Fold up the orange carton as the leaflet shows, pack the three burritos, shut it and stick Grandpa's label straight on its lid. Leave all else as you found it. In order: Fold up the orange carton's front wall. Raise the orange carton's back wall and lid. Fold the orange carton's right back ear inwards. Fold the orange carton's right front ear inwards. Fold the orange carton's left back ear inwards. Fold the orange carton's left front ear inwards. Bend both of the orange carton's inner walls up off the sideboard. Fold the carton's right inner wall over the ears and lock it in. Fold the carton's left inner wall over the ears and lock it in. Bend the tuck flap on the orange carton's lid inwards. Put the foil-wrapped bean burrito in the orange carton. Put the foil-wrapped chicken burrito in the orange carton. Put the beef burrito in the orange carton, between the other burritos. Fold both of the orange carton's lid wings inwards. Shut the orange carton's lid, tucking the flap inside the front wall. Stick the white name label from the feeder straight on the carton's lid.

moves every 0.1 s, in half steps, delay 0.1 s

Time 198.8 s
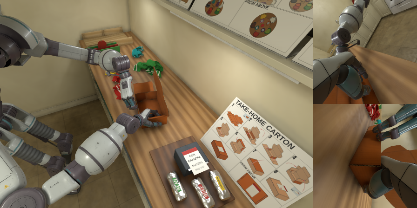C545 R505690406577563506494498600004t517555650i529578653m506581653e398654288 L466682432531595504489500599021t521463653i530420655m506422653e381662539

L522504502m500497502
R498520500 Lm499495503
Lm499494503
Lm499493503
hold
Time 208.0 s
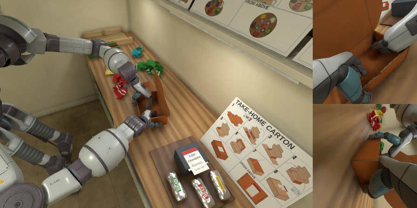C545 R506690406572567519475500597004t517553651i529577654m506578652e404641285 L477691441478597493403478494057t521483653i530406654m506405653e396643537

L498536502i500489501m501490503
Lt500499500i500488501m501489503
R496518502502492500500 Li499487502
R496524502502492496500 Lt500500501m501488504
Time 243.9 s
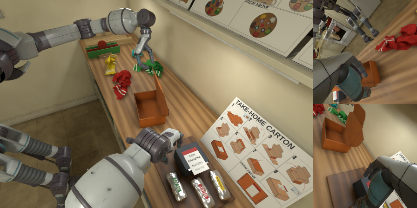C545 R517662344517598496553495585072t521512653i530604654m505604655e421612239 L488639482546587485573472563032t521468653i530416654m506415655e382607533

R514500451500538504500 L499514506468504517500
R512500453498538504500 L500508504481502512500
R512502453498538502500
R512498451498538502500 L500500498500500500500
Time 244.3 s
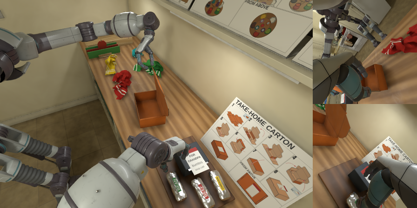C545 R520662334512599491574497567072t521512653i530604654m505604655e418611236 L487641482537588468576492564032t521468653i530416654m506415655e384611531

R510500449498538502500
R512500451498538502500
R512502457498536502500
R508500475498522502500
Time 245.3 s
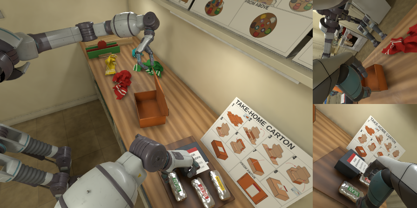C545 R523662320505599487592500538072t521512653i530604654m505604655e416610234 L487641482537587469576491564032t521468653i530416654m506415655e384611531

R501546494496500498500
R501568490494500497500e498512500
R503572488e500512502
R505568488
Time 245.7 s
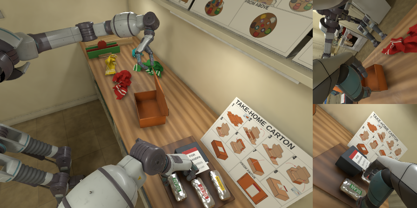C545 R523670319506599485592500538072t521512653i530604654m505604655e415612234 L487641482537587469576491564032t521468653i530416654m506415655e384611531

R503566490
R501560490
R503548492
R504534494t500504500i500496500m500496500
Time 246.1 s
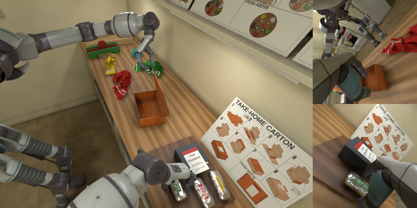C545 R524684317506599484592500538072t521512653i530604654m505604655e415616234 L487641482537587469576491564032t521468653i530416654m506415655e384611531

R504516498t500505500i500495500m500495500
R504502500t500505500i500495500m500495500
R504498502t500504500i500495500m500495500
R504500502t500504500
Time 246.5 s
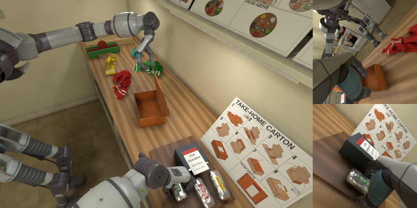C545 R525688317507599484592500538063t521516654i530600654m506600655e415617235 L487641482537587469576491564032t521468653i530416654m506415655e384611531

R504500502t500502499m500499499
R504500500t500499500m500499500
Rt500500499
Rt500505500i500497500m500498500
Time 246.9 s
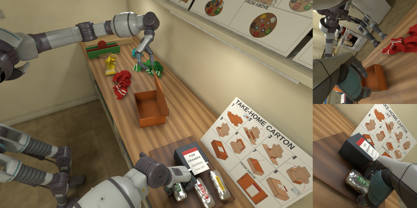C545 R525688317507599484592500538057t521519653i530597654m506597654e416617235 L487641482537587469576491564032t521468653i530416654m506415655e384611531

Rt500501500i500499500m500499500
Rt500504500i500496500m500496500
Rt500504500i500495500m500495500
Rm500495500
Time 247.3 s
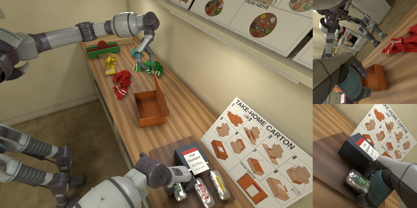C545 R525688317507599484592500538053t521521653i530595654m506595654e416617235 L487641482537587469576491564032t521468653i530416654m506415655e384611531

Rt500499500i500496500m500495500
Rt500501500i500499500m500499500
Rt500505499i500497499m500499499
Rt501511499i500495499m500499499
R500498500t501512498i500494499m500497499
R500480500t501512498i500494499m500496499
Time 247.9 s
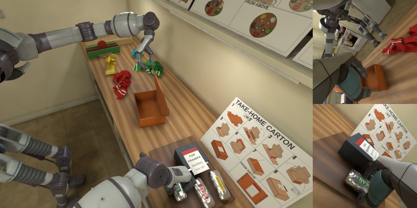C545 R525688317507599484592500538046t522524653i530590654m506591654e416617235 L487641482537587469576491564032t521468653i530416654m506415655e384611531

R500456500i500493499m500495499
R500428500t500510499i500492499e500474496
R500412502e502470496
R500404502e502470496
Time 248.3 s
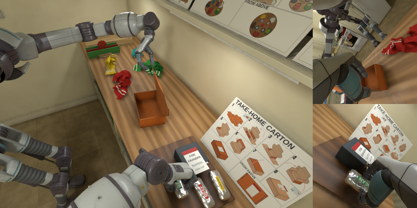C545 R526678317507599484592500538044t522525653i530589654m506590654e415615235 L487641482537588469576491564032t521468653i530416654m506415655e384611531

R500414502
R502442500
hold
hold
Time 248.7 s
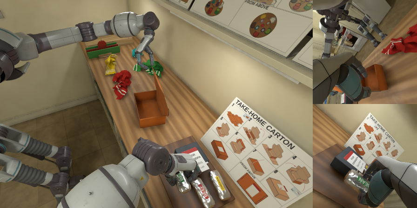C545 R525663317507599484592500538044t522525653i530589654m506589654e416610234 L487641482537587469576491564032t521468653i530416654m506415655e384611531

R500500500
hold
hold
R498498502
hold
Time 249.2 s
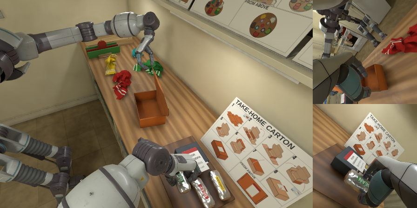C545 R525663317507599484592500538044t522525653i530589654m506589654e416610234 L487641482537587469576491564032t521468653i530416654m506415655e384611531

hold
R500498500
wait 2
R485498539500484500500
R469498576500468500500
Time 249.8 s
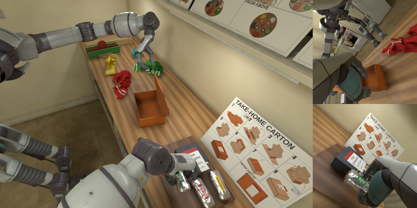C545 R525663317507599484592500539044t521525653i530589654m505589654e416610234 L487641482537588469576491564032t521468653i530416654m506415655e384611531

R462498595498462500500
R462496595500462500500e524500520
R462496595500460500500
R462496593502460502500
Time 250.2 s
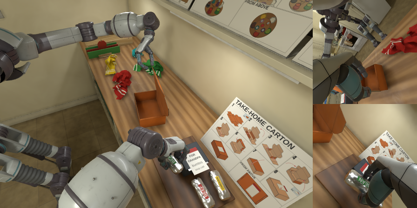C545 R518663337511598486578500562044t521525653i530589654m505589654e420611237 L487641482537588469576491564032t521468653i530416654m506415655e384611531

R462498591502462502500
R462496593502462502500
R462496593502460500500
R464496593502460500500e537506539
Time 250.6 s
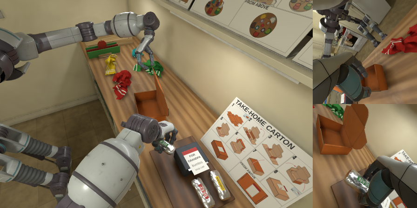C545 R510662356514598490558500582044t521525653i530589654m505589654e426613243 L487641481537588469576491564032t521468653i530416654m506415655e384611531

R466498593500462502500e540504544
R468498594500462502500e542506548
R468500596502464500500
R469498600502466500500
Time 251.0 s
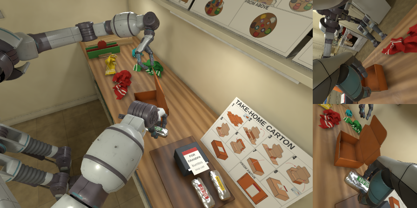C545 R502662376517598494533500595044t521525653i530589654m505589654e434615252 L487641482537588469576491564032t521468653i530416654m506415655e384611531

R471498604500470502500
R473498606500472502500e550510576
R477498608502474500500e547506580
R477498610502474500500e545508584
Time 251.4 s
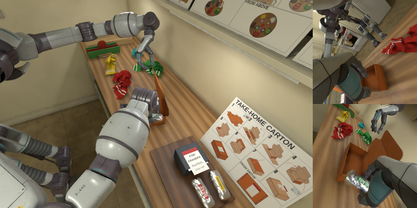C545 R496662398517598498511500599044t521525653i530589654m505589654e444618267 L487641482537588469576491564032t521468653i530416654m506415655e384611531

R477500610500474500500e543510590
R477502608500474500500e540510594
R479500609502474500500e536508595
R479502609502474500500e532510597
